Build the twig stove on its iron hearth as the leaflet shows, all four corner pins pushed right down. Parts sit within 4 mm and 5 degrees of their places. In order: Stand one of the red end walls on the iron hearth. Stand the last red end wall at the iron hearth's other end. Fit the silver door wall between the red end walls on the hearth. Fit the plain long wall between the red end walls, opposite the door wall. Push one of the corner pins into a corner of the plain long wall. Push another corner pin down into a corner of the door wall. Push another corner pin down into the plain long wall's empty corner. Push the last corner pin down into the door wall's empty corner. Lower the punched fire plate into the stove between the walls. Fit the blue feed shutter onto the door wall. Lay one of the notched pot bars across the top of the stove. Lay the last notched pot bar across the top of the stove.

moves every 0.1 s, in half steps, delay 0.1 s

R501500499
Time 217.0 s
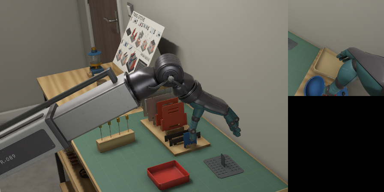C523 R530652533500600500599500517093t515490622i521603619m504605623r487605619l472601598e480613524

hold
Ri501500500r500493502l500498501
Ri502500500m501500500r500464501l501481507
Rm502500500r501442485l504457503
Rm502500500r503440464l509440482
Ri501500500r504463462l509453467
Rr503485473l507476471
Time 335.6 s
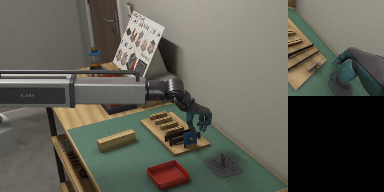C523 R532713651499600500584501555023t515528622i524567623m507567622r492531578l482532570e485660633

R573518415499530499500
R563518428499524499500
R549520445499520499500
R531524469499512499500
R513524490
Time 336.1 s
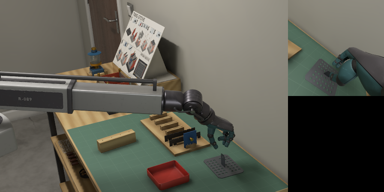C523 R549719631499600500594500533023t515528622i524567623m507567622r492531578l482532570e500666619

R503514500499502499500
R501504501
hold
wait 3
R499498504
hold
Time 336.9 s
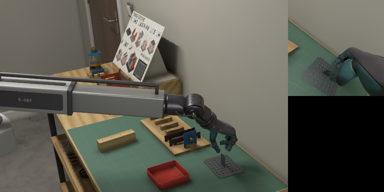C523 R550721630500600500595500532023t515528622i524567623m507567622r492531578l482532570e500668619

hold
hold
R500506500t500504500i500496500m500497501
R499516499t500503499i500497499m499500500
R499526499t501508498i500495499m499497499r500499497l501500499
R497534497t500502500i500499500m500498500r500500499l500500501
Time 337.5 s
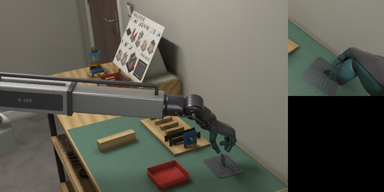C523 R550723630500600500595500532019t515531622i524564623m506565623r492531578l482532570e500669619

R499530499t500503500i500498500m500497500l500500501
R500518500t500505498i499497499m500496499r500499496l501500498
R501508501t500499500i500501500m501500500r499500500l500500501
Ri500502500m500501500r500500501
Rm500501501
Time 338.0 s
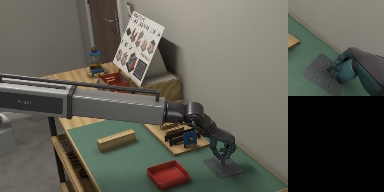C523 R549729630500600500595500532009t516536620i523560622m506561622r491531576l482532569e499675618

R499500501
Ri500499500
hold
Rt500503500m500497500
Rt500504501i500498500m500495500
Rm500495500
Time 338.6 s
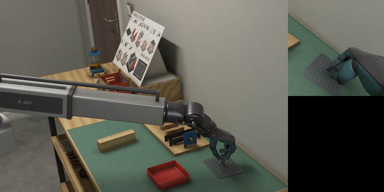C523 R549729630500600500595500532012t515534622i523562623m506561623r492531578l482532571e499675619

Rt500504500i500498500m500495500
Rt500505500i500497499m500495500
Rt500505500i500496499m500495500
Rt499504500i500498500m500500499
Rt500499499i500501500
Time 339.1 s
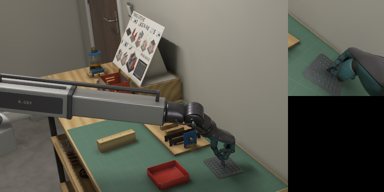C523 R549729630500600500595500532001t515540623i523557622m506554624r492531578l482532571e499675619

hold
Ri500498500
Ri500496499
Rm500501500
Rt500499500i500496499
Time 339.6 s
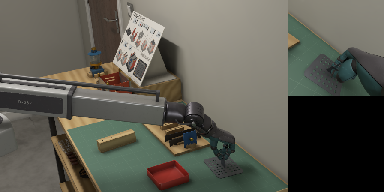C523 R549729630500600500595500532002t515538622i523556621m506556622r492531578l482532571e499675619

Rt500504499i500499500m500499500r500500499
Rt501512496i499496499m499494498r500499497l501500497
Rt502519492i498493498m499491496r500499496l502499496
Rt502518492i498491497m499491496r500499496
Rt502518492i498490496m500491496r500499496l502499496
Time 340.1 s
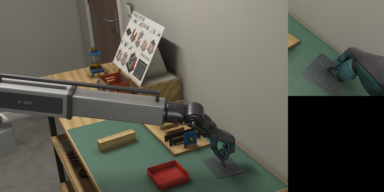C523 R549729630500600500595500532000t515541621i523554621m506554622r492530576l483531567e499675618

Rr500499496l502499496
Rr500499496l501499496
Rr500499496l501499496
R501492501r500499496
R501480501r500499496l500500498
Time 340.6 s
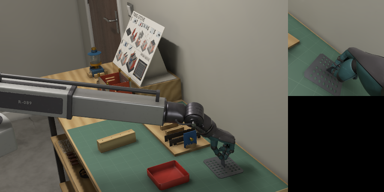C523 R549729630500600500595500532000t515541621i523553621m507554622r492529571l484529561e499674619

R497456506r500499496
R493426513
R482412530r500500496l501501499
R465414555
R449432579
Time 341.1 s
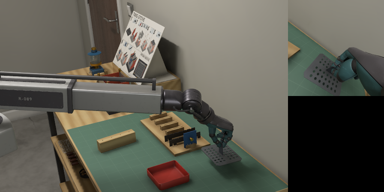C523 R546713634500600500595500532000t515541621i523553621m507554622r492528567l484530558e495658624

R439454595m498491495r500500497l500501499
R435470602
R432480605501498501500
R432482605
R434480606
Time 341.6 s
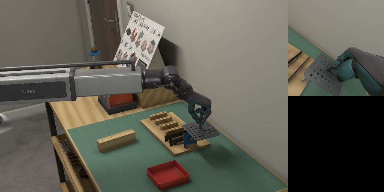C523 R531703658500600500594500533000t515541621i523553621m505553622r492528564l483531556e480652643

R435478605
R434480603500498500500
R432482605
R432480605
R434480603
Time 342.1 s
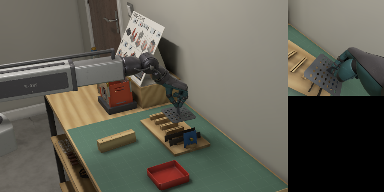C523 R512697687501600500594499534000t515541621i523553621m505553622r492528564l483531556e462647667

R434480603501498501500
R434480603
R434480603
R434482603
R434480603
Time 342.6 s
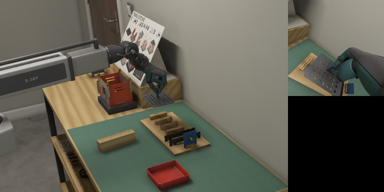C523 R491691718500600500594500534000t515541621i523553621m505553622r492528564l483531556e443642695

R434480603500498500500
R434480603
R435480605501498501500
R434480603
R434480603
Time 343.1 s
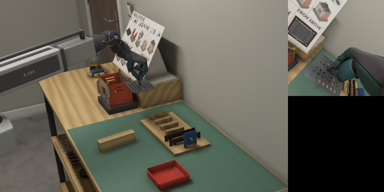C523 R474687744501600500594500535000t515541621i523553621m505553622r492528564l483531556e430638714

R434480603
R435482602500498503500
R435482602
R438482599500498500500
R442484592
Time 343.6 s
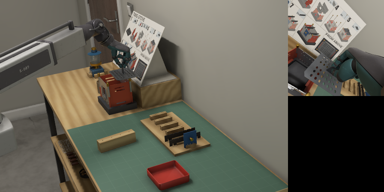C523 R455681773500600500593501536000t515541621i523553621m505553622r492528564l483531556e416633739

R454500572
R469526548
R485540524
R496536507
R500524500
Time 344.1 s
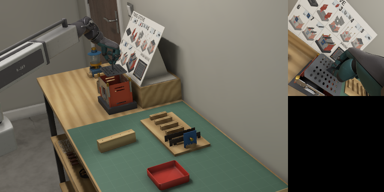C523 R443685790500600499593500536000t515541621i523553621m505553622r492528564l483531556e407636755

hold
R503502497
hold
hold
R503498500
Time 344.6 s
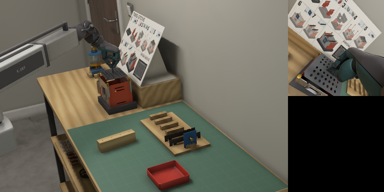C523 R443688790500600500593500536000t515541621i523553621m505553622r492528564l483531556e407639755

hold
R503498497
hold
R503498497
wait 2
R501508499
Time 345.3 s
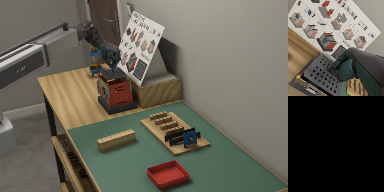C523 R443688790500600500593500536000t515541621i523553621m505553622r492528564l483531556e407639754

R504520499
R504524499
R503520500
R501516499
R501516499
